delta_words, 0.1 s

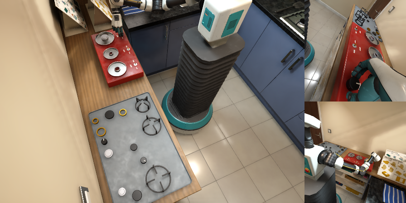R -246 978 1156, 0 100 0, 9 0 -100, 40, tips 15 19 125, 24 74 125, 6 74 125, -10 40 66, -21 39 60. Base. Camera 1975, 0 87 49, 100 0 0

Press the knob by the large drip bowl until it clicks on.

R right 1 up 8 open 1t500499500i500500500m500500500r500500500l501501500 B500500500
